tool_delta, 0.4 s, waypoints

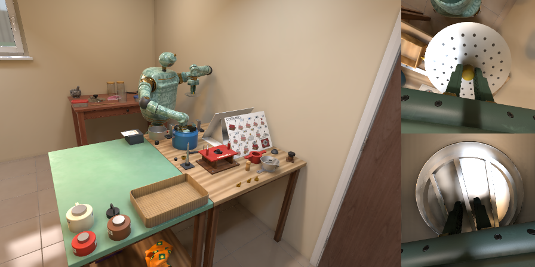R -75 760 1598, 10 99 7, 56 0 -83, 21. L -41 479 2103, 0 100 0, 64 0 77, 21. Base. Camera 782, 3 39 92, 100 -6 0

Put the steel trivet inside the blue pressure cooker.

R501500498500500500504 L500500500500500500479
